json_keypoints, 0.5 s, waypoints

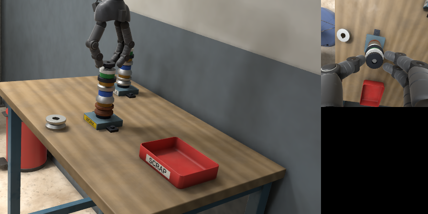R 741 164 203, 0 0 -100, 96 27 0, 40, tips 0 -32 177, 15 31 178, -15 31 178. Camera 303 -885 497, 49 80 -35, 87 -47 14
{"arm": {"points": [740.9, 164.2, 323.4, 712.0, 155.9, 203.3, 770.2, 172.4, 203.4], "thumb": [0.0, -31.9, 177.0], "index": [15.2, 30.9, 178.0], "middle": [-15.2, 31.2, 178.0]}}

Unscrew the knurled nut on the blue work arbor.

{"arm": {"points": [741.1, 164.6, 323.4, 726.4, 153.6, 203.4, 756.8, 175.5, 203.5], "thumb": [0.0, -18.5, 173.7], "index": [15.2, 21.1, 176.0], "middle": [-15.2, 21.8, 176.1]}}
